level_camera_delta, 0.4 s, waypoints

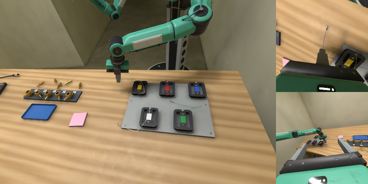R -364 181 982, 35 16 -92, -93 15 -33, 110. L -179 512 570, -20 98 1, 98 20 4, 0. Camera 586, -10 74 67, 99 13 0

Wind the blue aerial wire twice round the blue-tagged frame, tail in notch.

R499501501500500500500 L502521501499500496500
